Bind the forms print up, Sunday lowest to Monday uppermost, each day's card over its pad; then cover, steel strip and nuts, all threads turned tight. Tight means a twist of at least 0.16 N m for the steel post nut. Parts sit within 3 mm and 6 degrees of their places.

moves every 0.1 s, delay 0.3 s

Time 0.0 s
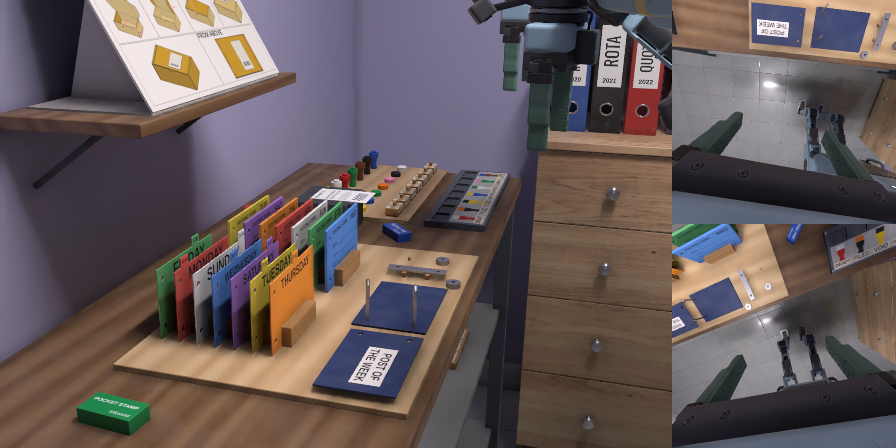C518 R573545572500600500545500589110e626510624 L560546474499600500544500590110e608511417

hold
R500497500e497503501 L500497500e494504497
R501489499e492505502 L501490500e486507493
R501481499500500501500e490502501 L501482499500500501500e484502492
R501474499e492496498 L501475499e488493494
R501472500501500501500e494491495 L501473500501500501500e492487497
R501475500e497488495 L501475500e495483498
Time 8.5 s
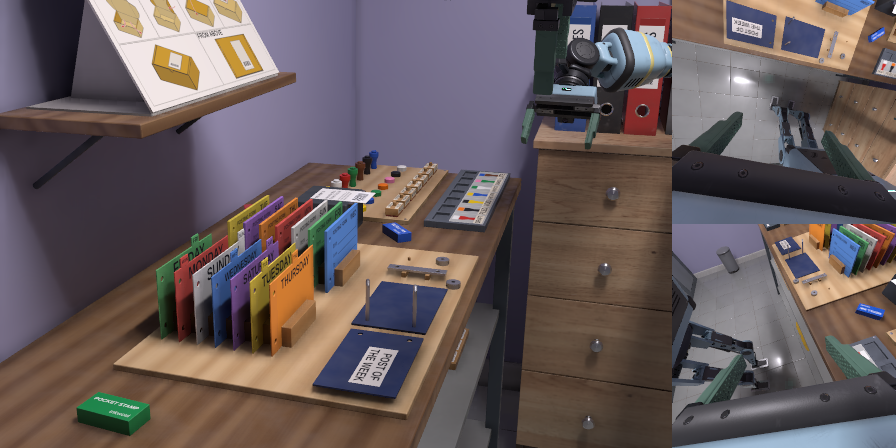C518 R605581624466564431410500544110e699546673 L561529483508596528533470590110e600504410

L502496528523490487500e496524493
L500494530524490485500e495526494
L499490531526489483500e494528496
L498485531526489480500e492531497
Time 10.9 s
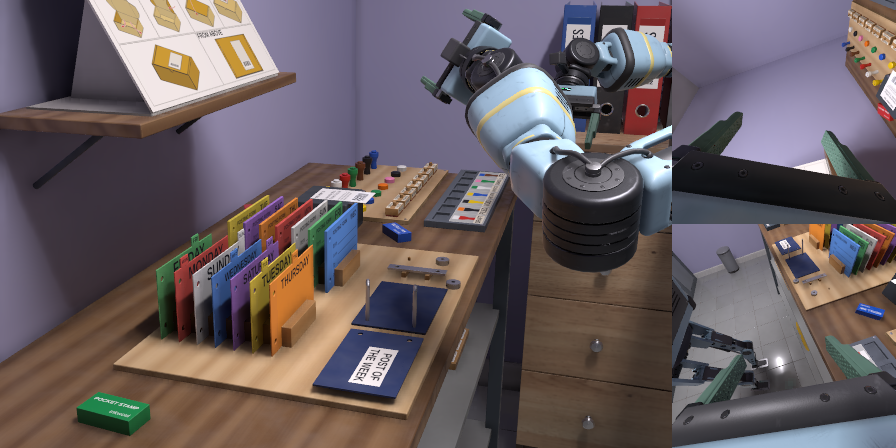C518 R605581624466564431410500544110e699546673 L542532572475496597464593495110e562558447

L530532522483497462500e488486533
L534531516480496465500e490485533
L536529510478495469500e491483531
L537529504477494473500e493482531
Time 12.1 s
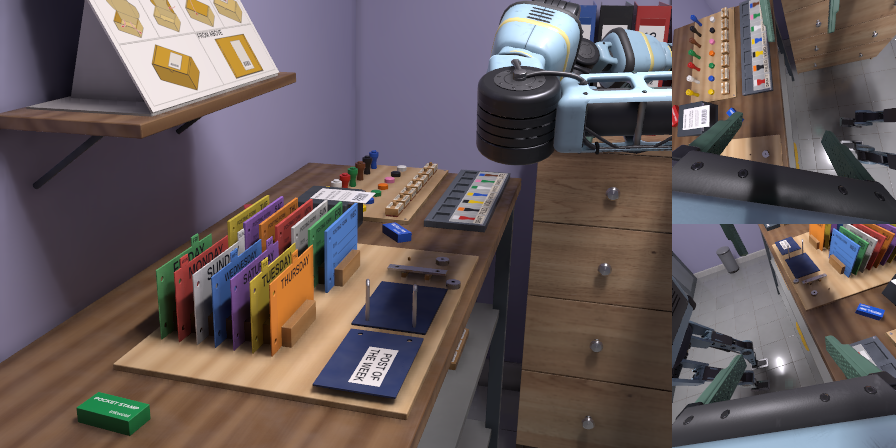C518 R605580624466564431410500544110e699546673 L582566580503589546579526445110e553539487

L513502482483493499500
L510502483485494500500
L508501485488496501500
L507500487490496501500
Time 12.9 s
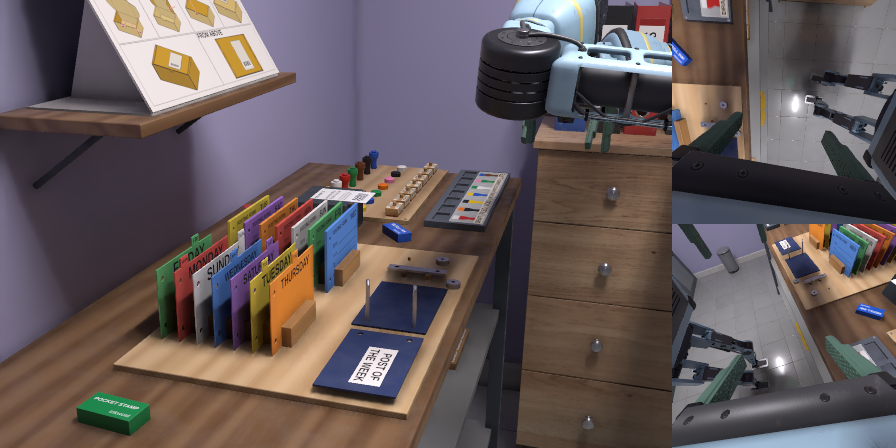C518 R605581624466564431410500544110e699546673 L593568566501600504589501454110e555530499

hold
L500500500
hold
hold
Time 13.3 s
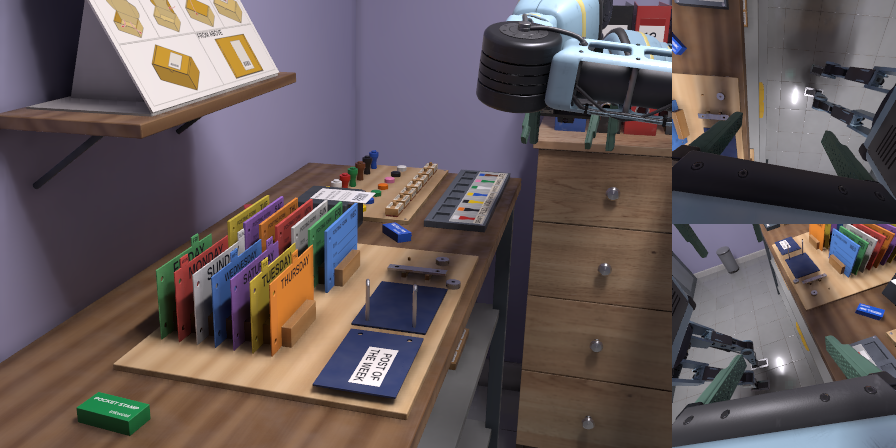C518 R605581624466564431410500544110e699546673 L593568565500600500589500455110e556529500

B501501500
B504504501
B508509503
B513514505
B518519506
B523523508
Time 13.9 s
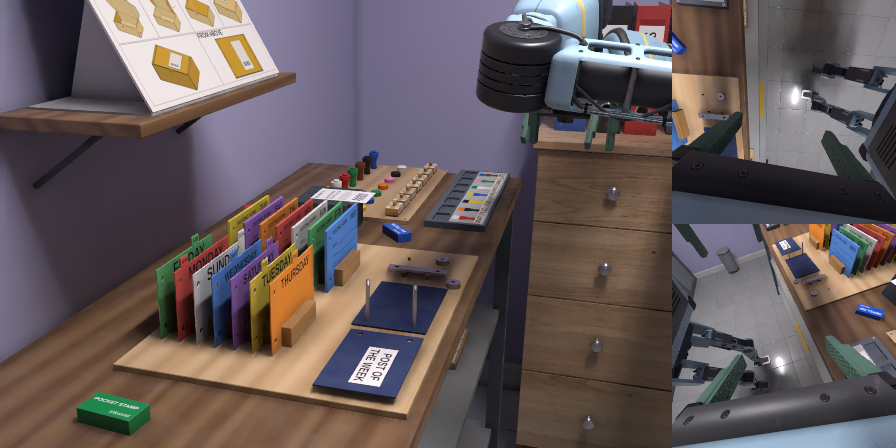C518 R604580623466564431410500544110e697546673 L592568564500600500589501455110e553529499

B526527509
B529530510
B531533511
B533535512
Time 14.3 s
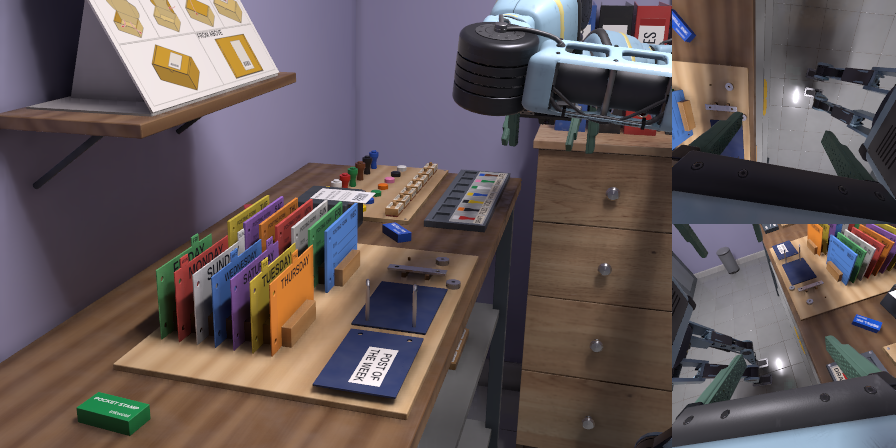C518 R590581617468564430409500542110e680546669 L580568558500600500590501457110e541529491

B534536512
B535537512
B534536512
B533535512
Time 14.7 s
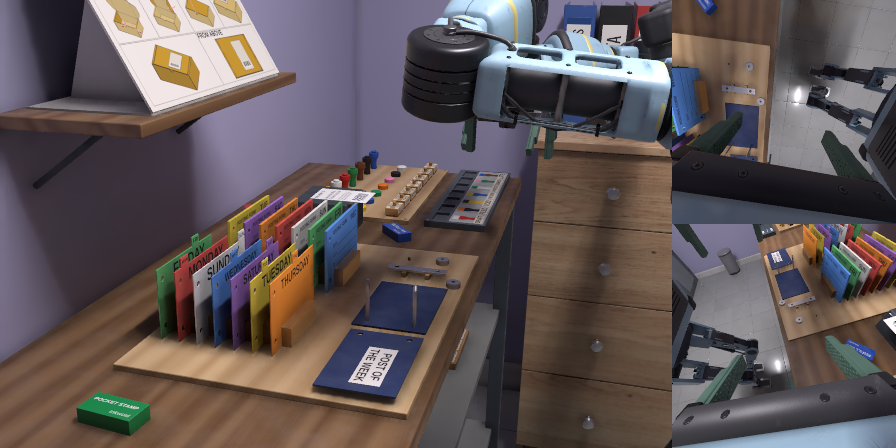C518 R565581606471564429408500538110e656546661 L557568546500600500592500461110e523529479

B531533511
B529530510
B526527509
B522523508
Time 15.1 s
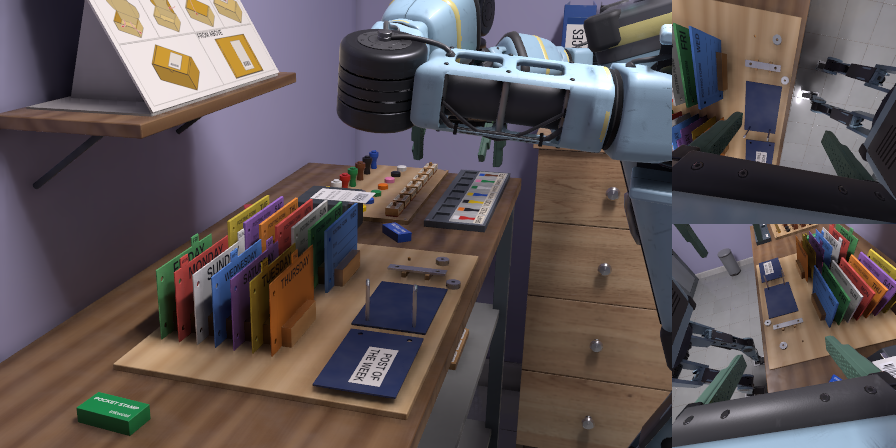C518 R544581595473564428406500535110e631546653 L538568536500600500593500464110e505529466

B518519506
B514514504
B509509503
L501500501499499500500
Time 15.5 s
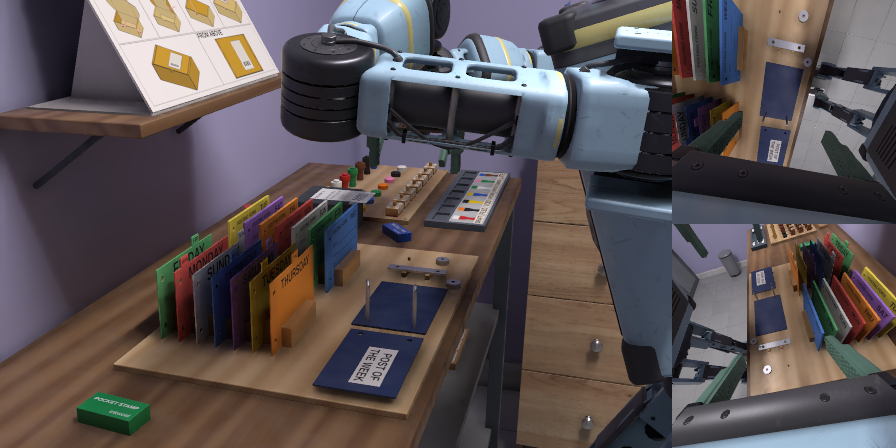C518 R527581586475564428406500533110e614546647 L523568527500600500594500466110e493529457

hold
L502499501500500500500
hold
hold
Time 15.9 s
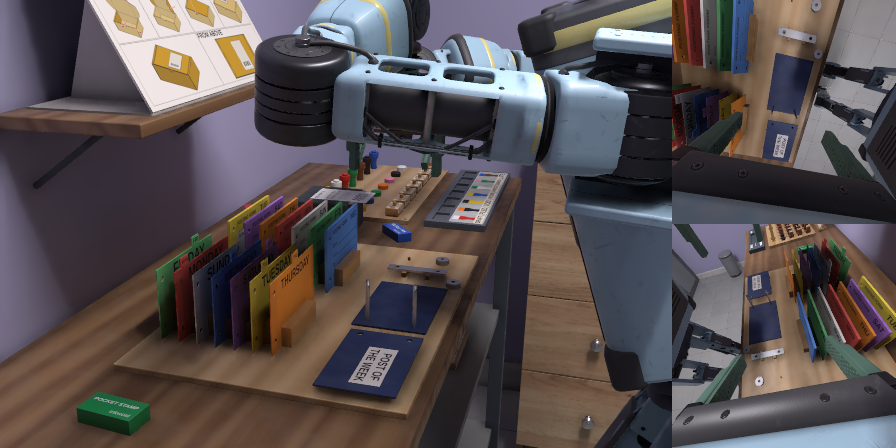C518 R523581584476564427405500532110e610546645 L519568524500600500595500468110e490529455

R495509499500500500460
R490519500500500500460
R482527503500499500460
R474530505500499500460
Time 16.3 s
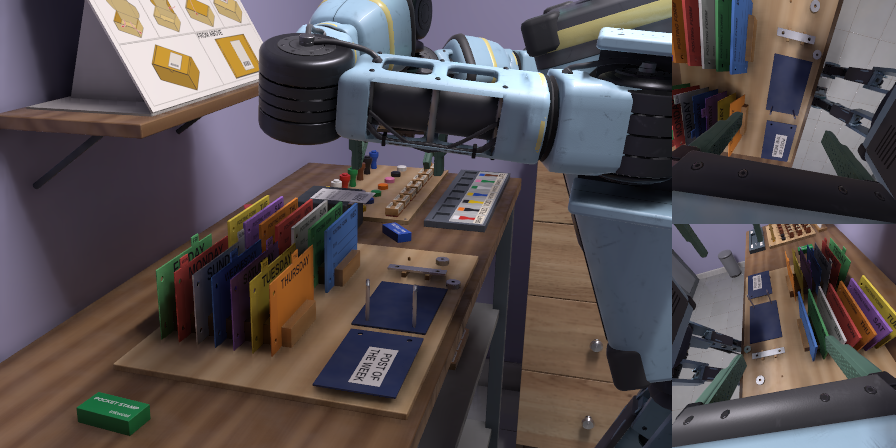C518 R523581584475564428405500532110e610547645 L519568524500600500595500467110e490529455

R465523511500500500460
R459513517500500500460
R460507518501500500465e465506490
R465505514e469503490
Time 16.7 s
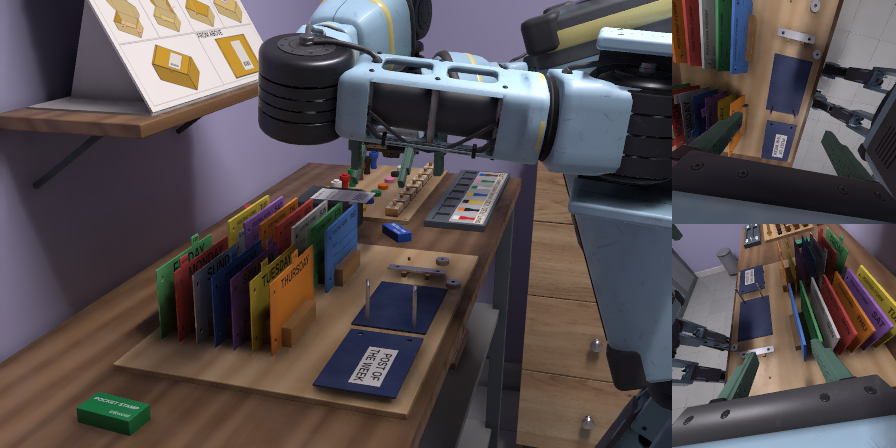C518 R514593586476564427405500531059e599554643 L519568524500600500595500467110e490529455

R477505506e480503492
R489506499e490503496
R496504498e497501499
R499501499
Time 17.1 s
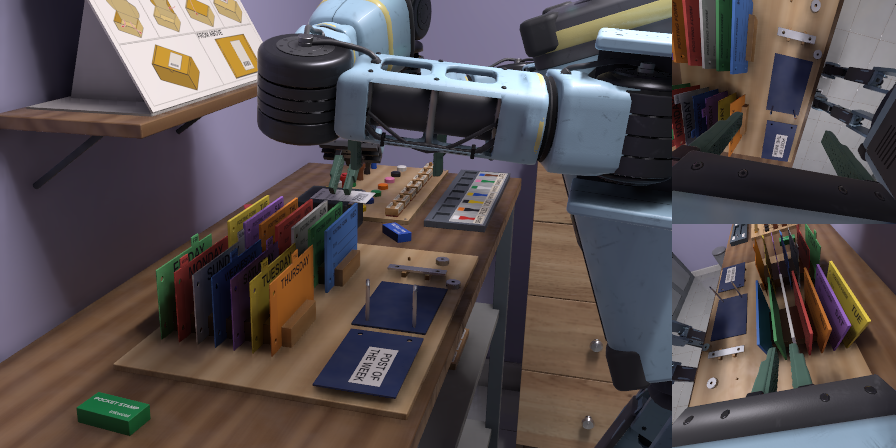C518 R498596593477564427405501531016e586556639 L519568524500600500595500467110e490529455

hold
hold
hold
hold
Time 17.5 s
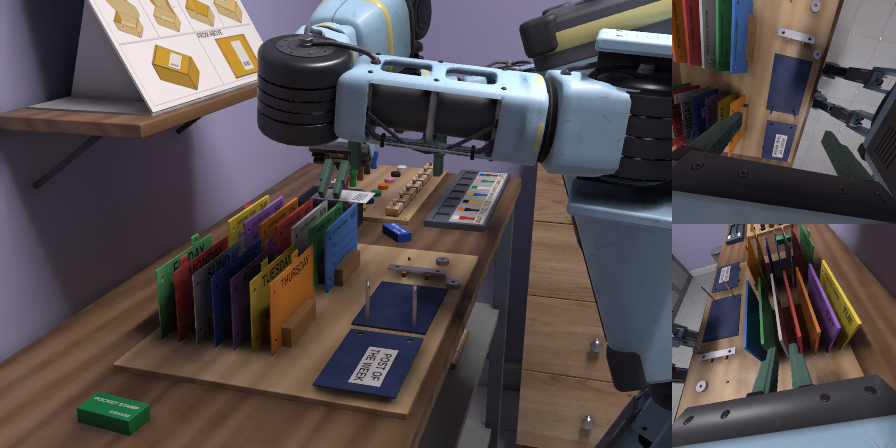C518 R496597592476565428405500531016e585556639 L519568524500600500595500467110e490529455

hold
hold
R501500500
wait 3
R497506493
R495512486
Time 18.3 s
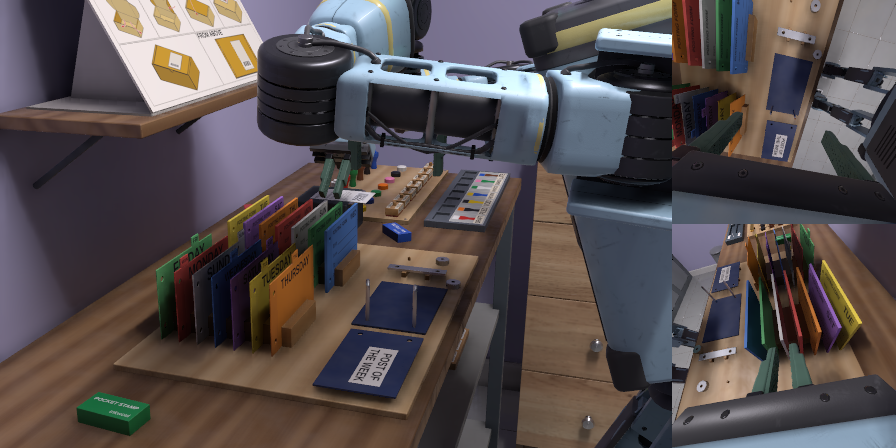C518 R496597592476565428405500531016e586556639 L519568524500600500595500467110e490529455

R495516481
R495517480
R496513484
R498507491500501500500
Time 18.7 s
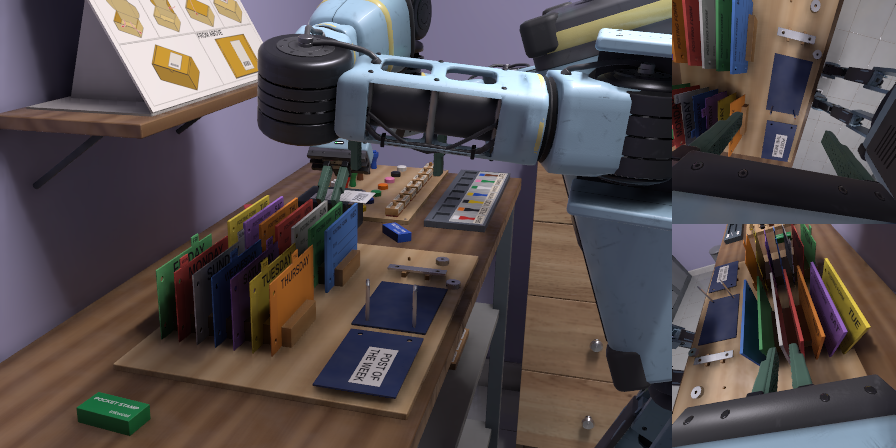C518 R494602587476565428405500531016e583559637 L519568524500600500595500467110e490529455

R499503496
hold
hold
R500500500500500500484
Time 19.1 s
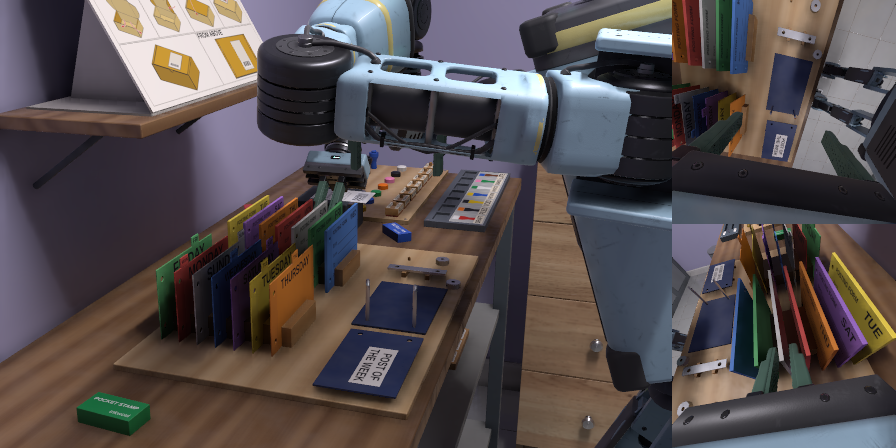C518 R493606582476565428405500532016e581561636 L519568524500600500595500467110e490529455

hold
hold
hold
R500497500
R500485500
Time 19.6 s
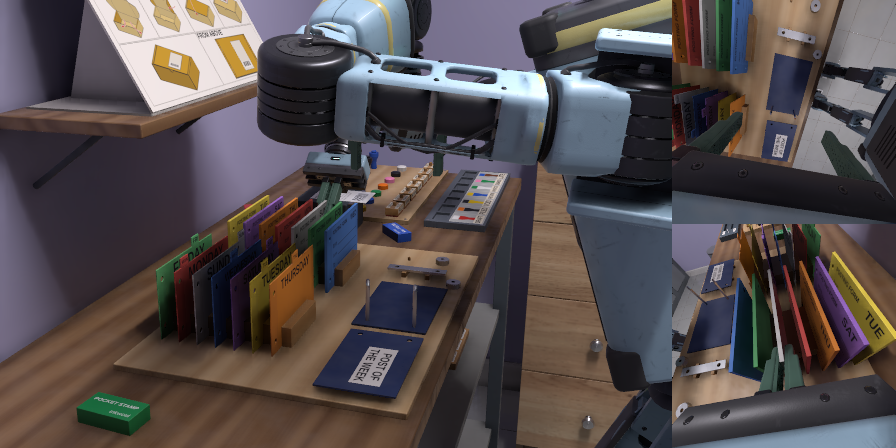C518 R493606582476565428405500532005e581561636 L519568524500600500595500467110e490529455

R500472500
R500469500e499484504
R500472500
R500483500
